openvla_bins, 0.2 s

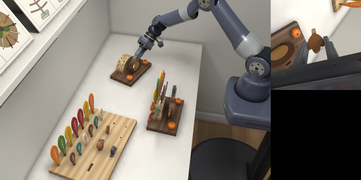R 6 -177 1542, -56 81 19, -35 -2 -94, 37. Base. Camera 1096, 0 -74 -68

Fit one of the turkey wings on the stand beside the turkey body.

139 103 153 110 125 135 3 128 128 128
